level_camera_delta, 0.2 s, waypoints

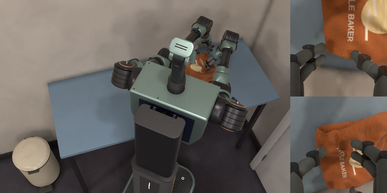R 402 1483 1177, -22 97 -7, -93 -23 -29, 41, tips 0 -30 145, 12 28 147, -12 29 147. L 358 1484 1300, 13 99 4, -95 14 -29, 41, tips 0 30 146, 12 -29 146, -12 -29 147. Base. Camera 1616, 1 84 55, 100 -1 0

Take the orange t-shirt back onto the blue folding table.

R497514502501500501499t500500500i500499500m500499500 L500514501500500499495t500498500i500500500m500502500 B500500500
